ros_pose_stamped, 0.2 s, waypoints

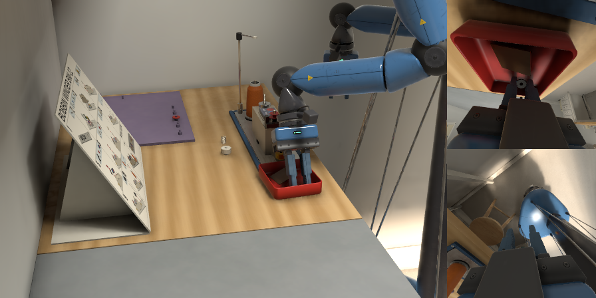R 258 -186 872, 0 0 -100, -94 -34 0, 33. L 149 324 841, -32 38 -87, -77 -64 0, 21. Base. Camera -351 1471 1480, 47 -78 -41, -86 -51 -3
right_pose: {position: {x: 0.2577, y: -0.1857, z: 0.8720}, orientation: {x: 0.819, y: -0.574, z: 0.001, w: 0.001}}
right_gripper: {position: 0.0328}
left_pose: {position: {x: 0.1491, y: 0.3244, z: 0.8413}, orientation: {x: -0.876, y: 0.408, z: 0.234, w: 0.109}}
left_gripper: {position: 0.0209}
base: {forward: 0.0000, left: 0.0000, turn_left: 0.000}

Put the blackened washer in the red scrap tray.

right_pose: {position: {x: 0.2578, y: -0.1857, z: 0.8720}, orientation: {x: 0.819, y: -0.574, z: 0.001, w: 0.001}}
left_pose: {position: {x: 0.1493, y: 0.3233, z: 0.8421}, orientation: {x: -0.876, y: 0.408, z: 0.233, w: 0.109}}
left_gripper: {position: 0.0359}
base: {forward: 0.0001, left: -0.0001, turn_left: 0.000}
